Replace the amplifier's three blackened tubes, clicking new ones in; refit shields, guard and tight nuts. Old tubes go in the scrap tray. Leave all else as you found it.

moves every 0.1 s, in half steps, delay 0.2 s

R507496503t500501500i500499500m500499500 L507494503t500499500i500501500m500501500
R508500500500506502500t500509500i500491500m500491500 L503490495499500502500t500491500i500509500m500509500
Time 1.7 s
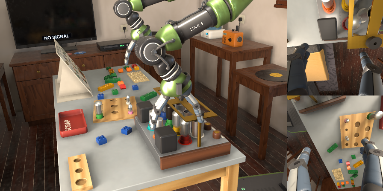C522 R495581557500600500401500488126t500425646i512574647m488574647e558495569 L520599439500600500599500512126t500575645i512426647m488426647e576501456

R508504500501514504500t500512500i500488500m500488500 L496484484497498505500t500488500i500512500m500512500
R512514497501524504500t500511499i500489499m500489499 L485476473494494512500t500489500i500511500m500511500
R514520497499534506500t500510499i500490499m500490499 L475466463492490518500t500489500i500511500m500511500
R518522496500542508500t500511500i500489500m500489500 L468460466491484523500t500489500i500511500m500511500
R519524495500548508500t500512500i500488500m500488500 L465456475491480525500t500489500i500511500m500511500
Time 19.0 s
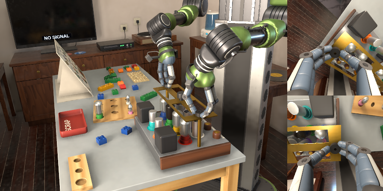C522 R519598520499600501448498586018t500481644i512515645m488516646e561533604 L539597451501600500411501546017t500519645i512484646m488485646e619539500

R504496501497364497500t500511496i500492497m500491496 L501496498497364503500t500488495i500508497m500507497
R504496501500400498500t500504499i500497499m500497499 L501496498497400505500t500496499i500503499m500502499
R504496501500448498500t500499500i500501500m500501500 L501496498497448505500t500501500i500499500m500499500
R502496501502516500500t500498500i500502500m500502500 L502498500499514502500t500502500i500498500m500498500
R502498500502574500500t500497500i500503500m500502500 L502498500498572500500t500503500i500497500m500497500
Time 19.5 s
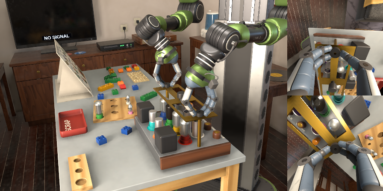C522 R519597520500600499402500521020t500480645i512517646m488518646e553537593 L539597451500600500405500468019t500520645i512483646m488484646e626540507

R502498500500616500500 L502498501500616500500t500503500i500497500m500497500
R502500500500636500500t500499500 L500498502500638502500
R502500500498646500500t500501500 L499498502500648502500t500501500
R500498500498650500500t500500501i500502501m500498500 L499496502501650504500t500501500i500502500m500501500
R498498500498640500500t500503501m500495500 L499496502501642504500i500504500m500504500
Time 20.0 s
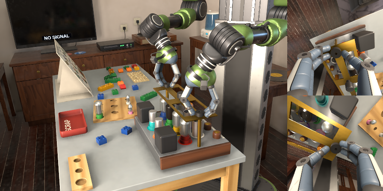C522 R519598519500600501438499578025t500478645i512520646m488520647e560534601 L540598451501600500406501535027t500524645i512480646m488481646e621539502

R500496500496626501500t500503501 L500496502502628501500
R500496500497610503500t500504500 L500498502502612500500i500499500m500499500
R501496498495578503500i500498499 L500498502502578500500t500495499i500502499m500501499
Rt500509497i500492498m500494498 L501498504502544500500t500489497i500507498m500506498
Rt500515494i500488496m500488495 Lt500484494i500512496m500511496
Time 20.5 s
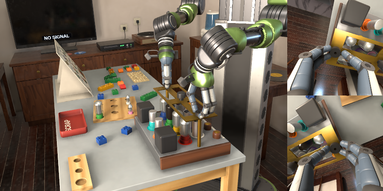C522 R519597520500600501517499599022t500480646i512521647m488517647e558530614 L539597451500600500464500593025t500524645i512482646m488483646e610537492

Rt500515493i500488496m500485494 Lt500488496i500510497m500509497
Rt500514495 L502498501500502500500i500511496m500509497
Rt500510496i500491497m500489496 Lt500489497i500513496m500511497
Lt500488496m500511496
hold
R500498502500486500500 L500498502500486500500t500487495
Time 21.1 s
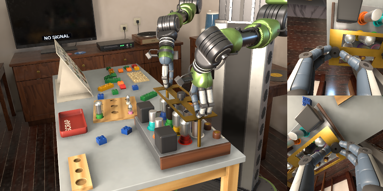C522 R519597519500600500524500597018t500482645i512518646m488516647e557529615 L539597451500600500472500596017t500519644i512484646m488486645e609537491

R500498502500458500500 L500498502500456500500t500492498i500509497m500507498
R500498502500428500500 L500498502500426500500
R502496501500402500500t500512496i500490497m500488496 L500498502500400500500
R502496501500378500500t500514495i500489497m500487495 L500498502500378500500t500490496i500510496m500508497
R502496500498362499500t500516494i500488497m500486495 L500498500498362500500t500488496m500508497
R502496500497352497500i500489496m500487495 L500498500498354500500t500487495i500511496m500510496
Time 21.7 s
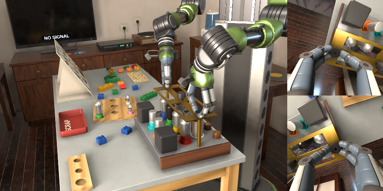C522 R519597520499600501487499599018t500481645i512517646m488515646e561531609 L539597451500600500437500578018t500520644i512484646m488486646e615538496

R502496500497352497500 L500498500499354502500t500486495i500512496
R502498501497354497500 L500498498499356502500
R502496501500374498500t500510496i500493498m500492497 L500498498499374504500t500492497i500507498m500506498
R502496500500412498500t500502500i500499500m500499500 L500498498497414505500t500499500i500501500m500501500
R502498500501466498500t500499500i500501500m500501500 L500498498497468503500t500501500i500499500m500499500
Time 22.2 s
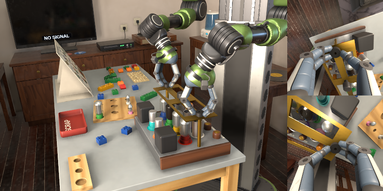C522 R519597520499600499411499545017t500481645i512517646m488515646e555536595 L539597451502600501400502491017t500520644i512485646m488486646e625540506

R502498500501532498500t500498500i500502500m500502500 L500498500498536500500t500503500i500498500m500498500
R502498500501586498500t500497500i500503500m500503500 L502500500500588500500t500503500i500497500m500497500
R502498500500624500500t500497500i500504500m500503500 L502500501500624500500
R502498500500640500500t500497500i500503500 L500498502500642502500
R502498501498648500500t500499499m500501499 L499498504500650502500
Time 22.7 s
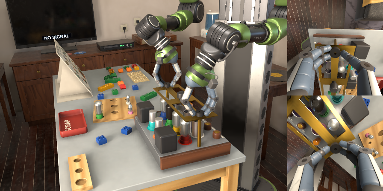C522 R519597520500600500411500546024t500478645i512520646m488519647e557536597 L539597451501600500400501492024t500523645i512481647m488483646e624540505

R502498501498646500500 L499496504500650502500
R500498502498636500500m500503500 L499496502502638501500i500498500m500497500
R500498500499622502500t500500501 L500496502502624501500m500496500
R500498498497602503500t500503501i500495500m500496500 L500496502502604501500t500497501i500505500m500504500
R501498498495568503500m500495500 L500496502502570500500i500505500m500504500
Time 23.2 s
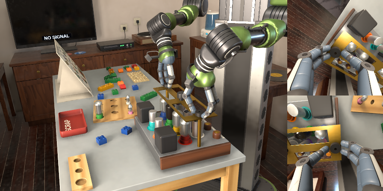C522 R519597520500600502488498599028t500476645i512523646m488521646e560530611 L539597451500600499438501579027t500524645i512479647m488480646e613538495

R501498498496530501500t500505500m500495500 L500498502502530500500t500497501i500505500
R504498501498478500500t500505500i500496500m500500501 L502498501502478500500t500495500i500500499m500503500
R504498501500438500500t500503499i500498499m500498499 L502498501500438500500t500499499i500502499m500501500
R504500501500406500500t500508496i500493497m500492497 L502498501500406500500t500493497i500507497m500505498
R504500501500382500500t500514493i500489496m500487495 L502498500500380500500t500487495i500512496m500510496
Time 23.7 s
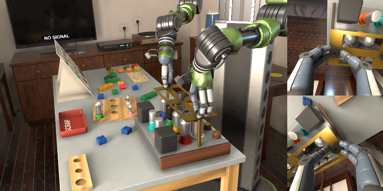C522 R518597520500600500517500599021t500481646i512518647m488519647e559530613 L539597451500600500464500593021t500520646i512481647m488483647e611537493

R504498501498364499500t500516493 L500498500500364500500t500484493i500514495m500512495
R504496501498354499500i500491497 L500498500498352500500m500511496
R504496501497350497500 L500498500499350502500t500484494i500512496m500510497
R504496501497354497500i500491497m500489496 L502496500499352502500
R502496501499366496500t500511496i500493498m500492497 L501496498497366505500t500489496i500508497m500507497
